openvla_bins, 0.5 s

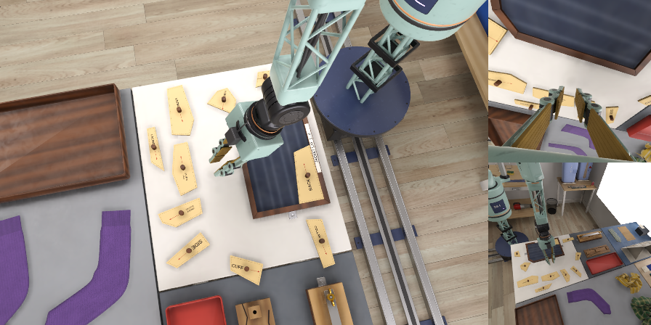R -68 5 988, -45 40 80, 36 90 -24, 30. Base. Camera 1033, 2 -27 -96

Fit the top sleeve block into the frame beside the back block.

53 125 137 128 123 117 43 128 128 128
